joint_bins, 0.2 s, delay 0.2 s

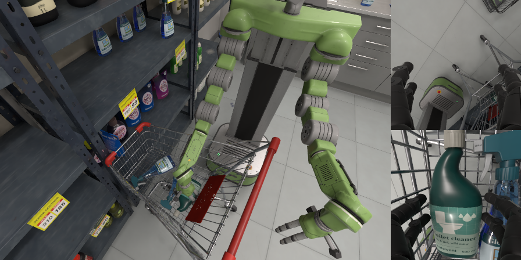R joints -2 54 -11 28 161 82 -109, 646 -159 544, 3 8 -100, -8 -99 -9, 89, tips 18 -53 146, 18 52 147, -18 50 147, -18 -52 147. L joints 10 56 31 22 126 141 -119, 682 308 870, 0 0 -100, 59 -81 0, 126, tips 18 74 147, 18 -74 147, -18 -74 147, -18 74 147. Torso joints 537. Camera 977 15 1622, -56 -24 -79, -43 90 3

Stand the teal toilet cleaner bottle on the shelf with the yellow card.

128 130 127 124 131 122 129 180 128 128 128 128 128 128 128 129 128 128 128 128 128 128 128 128 128 128 128 255 128 128 128 128 128 128 128 128 128 128 128 128 128
